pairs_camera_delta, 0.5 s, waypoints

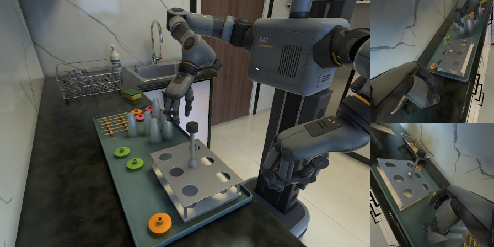R -13 -24 689, 2 88 48, -62 39 -68, 45, tips 17 16 124, 26 77 125, 6 77 125, -13 40 67. L 183 99 369, 2 88 48, 99 4 -12, 22, tips 17 -27 124, 25 -66 125, 6 -67 124, -13 -40 67. Base. Camera 428, -2 -88 -48

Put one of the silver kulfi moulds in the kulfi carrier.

R: position x=-24 y=-24 z=+19 rotation rx=-0.3 ry=-31.7 rz=-16.7 grip=+1 thumb thumb_x=+0 thumb_y=+0 thumb_z=+0 index index_x=+0 index_y=+1 index_z=+0 ring ring_x=+0 ring_y=+0 ring_z=+0 | L: position x=+0 y=-1 z=+0 grip=+1 thumb thumb_x=+0 thumb_y=+0 thumb_z=+0 index index_x=+0 index_y=+0 index_z=+0 ring ring_x=+0 ring_y=+0 ring_z=+0 | base forward=+0 left=+0 turn_left=+0.0
